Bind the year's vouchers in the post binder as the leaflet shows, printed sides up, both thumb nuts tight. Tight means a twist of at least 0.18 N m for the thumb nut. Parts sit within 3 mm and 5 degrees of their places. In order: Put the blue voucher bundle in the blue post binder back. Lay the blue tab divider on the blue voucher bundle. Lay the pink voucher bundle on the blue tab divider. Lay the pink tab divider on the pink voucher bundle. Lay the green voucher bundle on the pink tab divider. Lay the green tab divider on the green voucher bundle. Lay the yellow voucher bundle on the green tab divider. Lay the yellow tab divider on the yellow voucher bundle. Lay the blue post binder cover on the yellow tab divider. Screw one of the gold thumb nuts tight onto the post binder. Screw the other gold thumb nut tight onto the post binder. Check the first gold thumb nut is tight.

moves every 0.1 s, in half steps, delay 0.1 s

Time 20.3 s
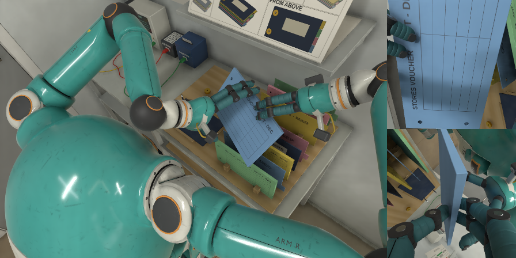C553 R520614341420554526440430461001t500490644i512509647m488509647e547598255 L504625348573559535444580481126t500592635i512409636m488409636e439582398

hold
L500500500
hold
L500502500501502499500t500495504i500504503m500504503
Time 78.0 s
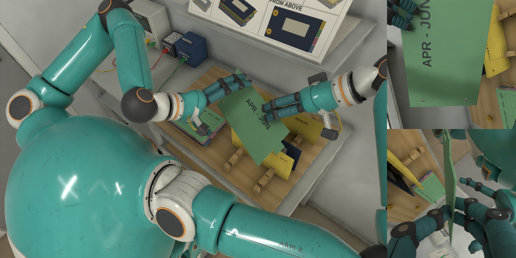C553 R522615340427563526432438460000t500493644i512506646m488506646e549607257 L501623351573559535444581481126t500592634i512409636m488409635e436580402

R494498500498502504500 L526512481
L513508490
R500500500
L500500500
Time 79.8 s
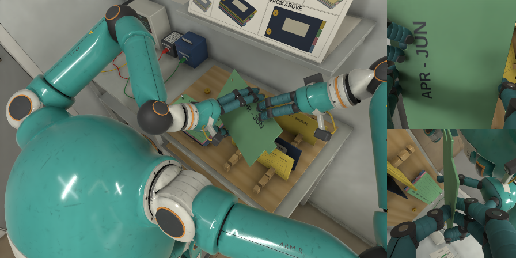C553 R520614340424560526435434463000t500493644i512506646m488506646e549607257 L508626349576555535447584484124t500568647i512426646m488427646e439583399

Lt500484503i500518505m500517505
Lt500487503i500515505m500514504
Rt500523486i500479489m500479488 L500502500500500500500t500490502i500513504m500512503
Rt500511495i500490496m500490496 Lt500491503i500511504m500510504
Rt500499500i500501500m500501500 Lm500509503
Rt500498500i500502500m500502500 Lt500492502i500510503
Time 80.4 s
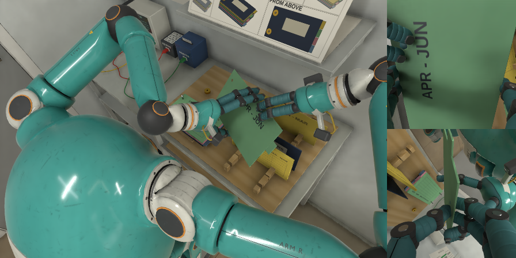C553 R520614340424560526435434463000t500493644i512506646m488506646e549607257 L508626349576554535448584484126t500570646i512426646m488427646e439583399

Rt500498500i500503500m500503500 Lt500491503
Rt500497499i500503499m500504499 Lt500489503i500511504
Rt500491500i500508500m500509500 Li500509503
Ri500508500m500509500 Lt500489503
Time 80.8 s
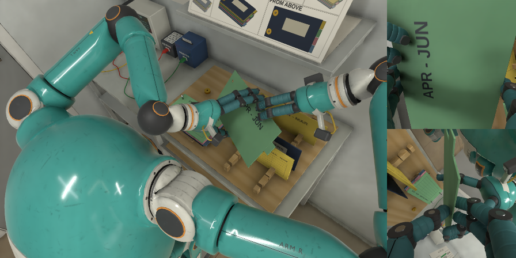C553 R520614340424560527435434462004t500489644i512510646m488509646e549607257 L508627349576555535447584484126t500571646i512427646m488428647e439583399

Rt500494501
hold
Ri500502501
hold
R501500499
R510494496501500499500
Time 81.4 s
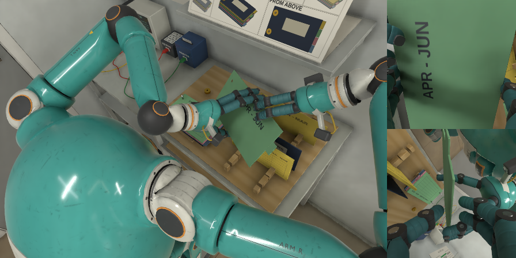C553 R520614340424560527435434462020t500481645i512518647m488518646e549607257 L508627349576555535447584484126t500571646i512427646m488428647e439583399

R523484492
R537484487504496493500 L493504510497498503500
R546492484507492485500 L481510524493494510500
R539508485510490479500 L468518542488492517500i500508503m500507502
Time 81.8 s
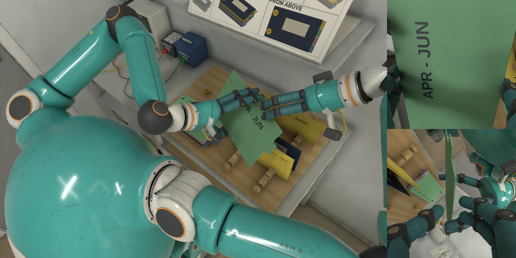C553 R525612338426561527434436461020t500481645i512518647m488518646e549607257 L507627350576555535447583483126t500571646i512427646m488428647e439583399

R527522488512490478500 L455524557485490522500
R520530492512490478500 L449530565482488525500
R516532493510490476500e496510490 L447530567482486528500
R517532492512488475500 L447530567482486528500
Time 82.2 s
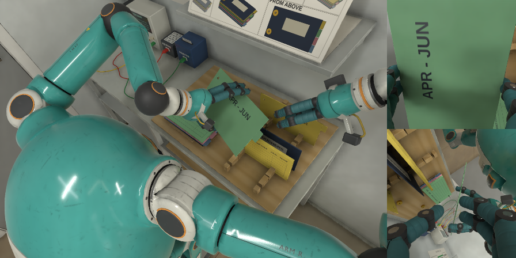C553 R532615335434570527428451451020t500481645i512518647m488518646e549609257 L498632361564569533437572471126t500571646i512426646m488427646e431586410

R517532492512488475500 L447530567482486528500
R517532492513490476500 L449530565481486526500
R517532492512490478500 L450530567481486526500
R517534492512488478500 L449534568482486528500t500488503
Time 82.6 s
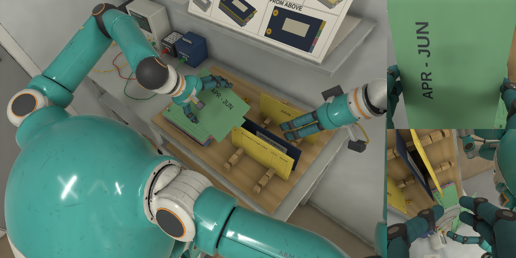C553 R536623334445578529425470441020t500481645i512518647m488518646e548613254 L487639375545585528428553455126t500571646i512426646m488427646e419591421

R516534493510488476500 L450536567482488528500
R516536493512490475500 L452546562482488528500
R514540495513490476500 L456558556482486525500
R503552503510490482500 L464574546485488522500
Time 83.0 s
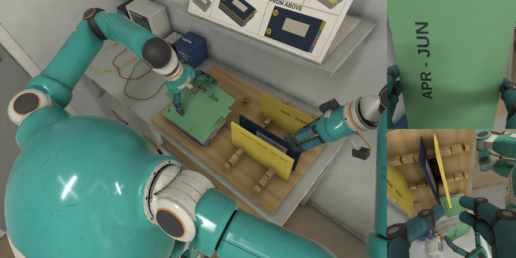C553 R540630332457584532427488433020t500481645i512518647m488518646e547619252 L475648389524595519424531443126t500570646i512426646m488427646e407597429

R488566514506494486500 L471584536487490521500
R478572524503496492500 L477592528488490520500t500490503
R474572528 L481594524488492517500
R477558525501500499500 L485578517493494513500
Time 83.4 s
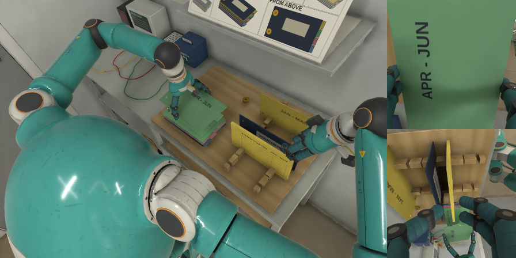C553 R538644335464587535430500429020t500481645i512518647m488518646e544626249 L468665397507599510426512434126t500570646i512426646m488427646e401608432

R483540517 L490554512494496508500
R490520507 L496528507
R497508503 L499510501499498501500
hold
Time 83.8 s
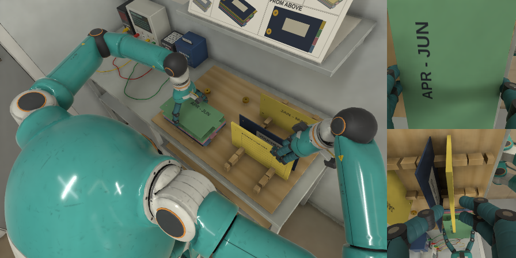C553 R535653339465587536430501429020t500481645i512518647m488518646e544629249 L466678400500600505427504431126t500570646i512426646m488427646e400616433

hold
R488514511499500501500i500498500m500499501 L501502501499502496500
R478526521t500501500i500498499m500499500 L500504503495502491500
R480530519t500505499i500495499m500496499 L500508503
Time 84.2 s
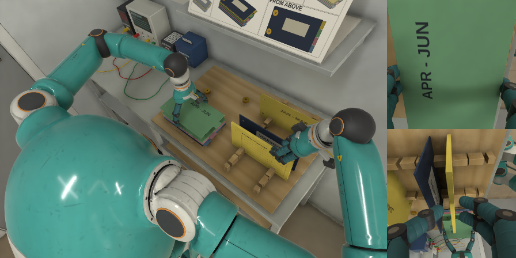C553 R534654340464586535430500429020t500481645i512518647m488518646e544628249 L466678400501600505428504431126t500570646i512426646m488427646e399616433

R486528514t500501500i500498500m500499500 L500510500
R490524510t500504499i500496499m500496499 L501512499
R494520508t500501500i500499500m500499500 L500514500
R496514507t500499501i500501501m500500501 L500518500
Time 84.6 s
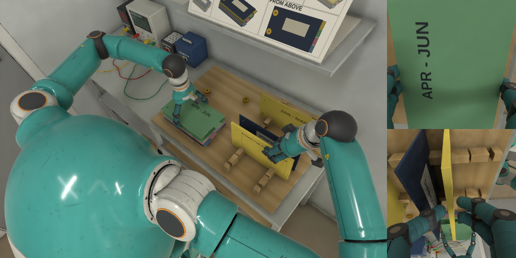C553 R530660343464587535430500429014t500484645i512514646m488515646e545628251 L466680400504600503427504431126t500570646i512426646m488427646e397618433

R497510506i500502501m500501501 L500520500
R498506504 L500514500
hold
hold
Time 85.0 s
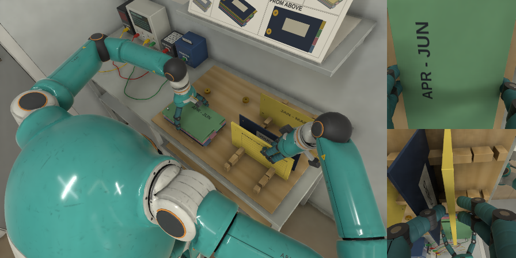C553 R529663344464586535430500429015t500483645i512515647m488515647e545629251 L466684400503600503427504431126t500570646i512426646m488427646e398620433

Lt500488503i500508502
Rt500504500i500495500m500495500 Lt500491503i500506502m500506502
R500500497t500505500i500494500m500494500 L500504500t500497501i500502501m500502501
R499502496t500505500i500494500m500494500 L500508500t500501500i500499500m500499500
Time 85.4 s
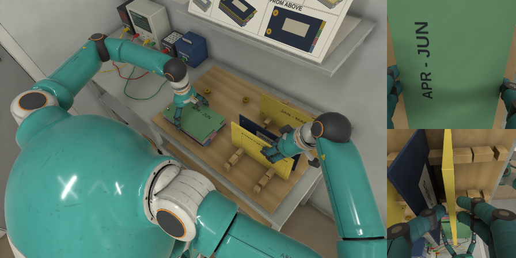C553 R529663344464586535430500429012t500485646i512513647m488513647e545629251 L466684400504600503427504431126t500570646i512426646m488427646e398620433

Rt500505500i500494500m500494500 Lt500502500i500498499m500498500
Rt500501500i500494500m500499500 L500498500t500503500i500497499m500497499
Rt500512495i500491496m500491496 L500482500t500504499i500496498m500496498
Rt500523487i500483490m500482490 L501462499501502499500t500513493i500489493m500490493
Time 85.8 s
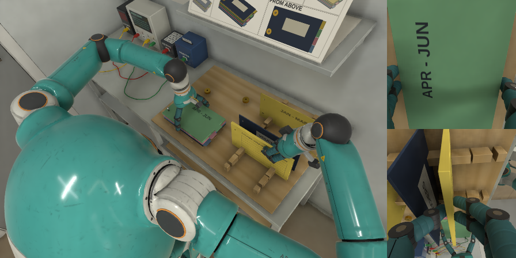C553 R529663344464586535430500429005t500487646i512509648m488510648e545629251 L466684400503600503427504431126t500574646i512423645m488424645e397620433

Rt500532479i500476485m500476486 L503442492503502494500t500517489i500486490m500486490
Rt500530480 L505428485506504492500t500515490i500489492
Rt500530481i500476487m500476487 L511424473510506488500
R500494500 L514430465515508483500m500497498
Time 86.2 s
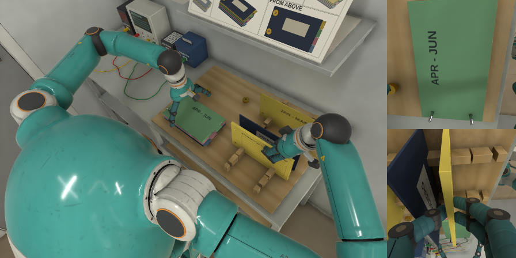C553 R529663344464586535430500429002t500490645i512508646m488508646e545629251 L467671398509599506426510433126t500590636i512410636m488411637e398614433

R500476500 L515436461516510479500
R500452500 L518438461516512479500
R500422503 L518438461516512479500
R501400501 L517440459516510479500
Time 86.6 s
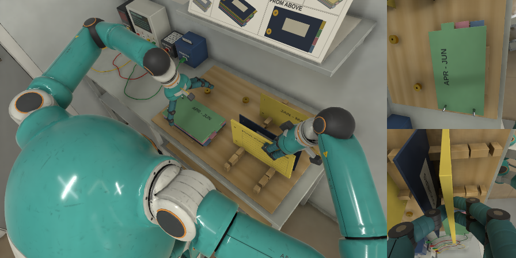C553 R529656344464587535430500429002t500490645i512508646m488508646e545627251 L471657390524596516424529442126t500592634i512409635m488409635e402606432

R500390500 L517440459516510479500
R497390500 L517440459516510479500
R497400500497502508500 L515440461516510479500
R493416498493506515500 L515440461516512479500
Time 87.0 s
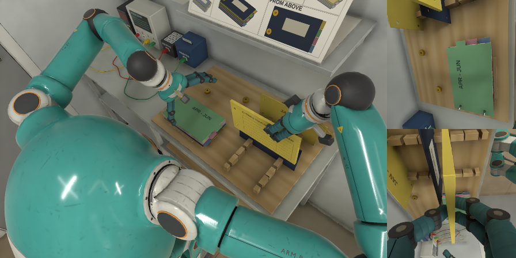C553 R529633344464587535430499429001t500490645i512508646m488508646e549618256 L475644381541588525427548452126t500592634i512409635m488409635e408597429

R492444497490510524500 L516440462515512478500
R489470497487512529500 L516440462515510478500
R489482497485512534500 L518442461516510479500
R487484495485512534500 L519440459516510479500
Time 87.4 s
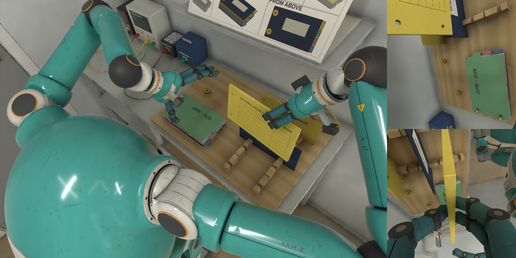C553 R526622343451582530426480435001t500490645i512508646m488508646e550610260 L479630373557577531432564464126t500592634i512409635m488409635e413588424

R489484494484512532500 L521442458516510479500
R487484495484512532500 L522448457516510479500
R487484495485512534500 L538464453513508482500
R487484495485512534500 L552486448510506488500
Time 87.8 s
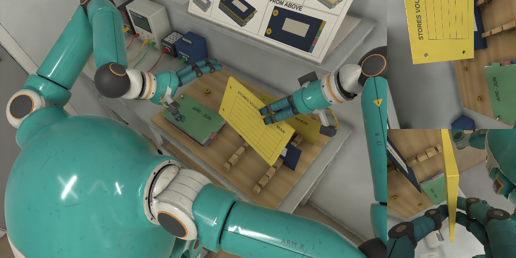C553 R523618342435571526429455446001t500490645i512508646m488509647e551608260 L484618364570563534441578477126t500592634i512409635m488409635e420579416

R489484494486512532500 L561510451506504494500
R489484494486512532500 L562524455502502496500
R492488497488508525500 L560530456
R493492498491506517500 L559532458
